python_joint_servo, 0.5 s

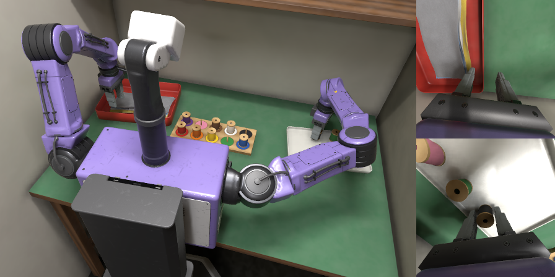R joints 115 63 52 76 76 94 95, 547 -474 832, 0 -1 -100, -91 41 0, 40. L joints 162 8 -6 109 10 -62 96, 468 314 927, 0 -1 -100, -99 12 0, 48. Torso joints 635. Base. Camera -422 -210 1699, 69 12 -71, 19 -98 2
right.servo_j([2.010, 1.094, 0.916, 1.331, 1.328, 1.643, 1.652])
right.gripper.move(0.040)
left.servo_j([2.835, 0.145, -0.109, 1.901, 0.167, -1.079, 1.672])
left.gripper.move(0.048)
torso.move(0.635)
base.move(0.000, 0.000, 0.000)

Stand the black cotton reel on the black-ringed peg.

right.servo_j([2.028, 1.093, 0.914, 1.331, 1.323, 1.664, 1.642])
right.gripper.move(0.022)
